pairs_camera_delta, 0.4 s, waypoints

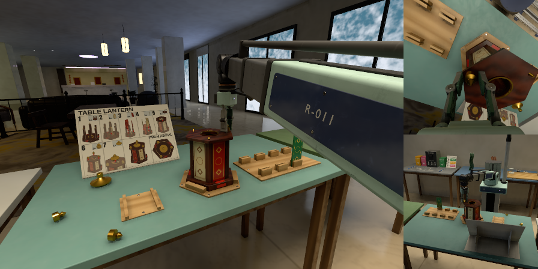R 96 -28 717, 2 97 26, -55 23 -81, 33. Camera 365, -2 -97 -26

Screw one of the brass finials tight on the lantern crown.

position x=+0 y=+0 z=+0 rotation rx=-1.0 ry=-58.6 rz=-15.8
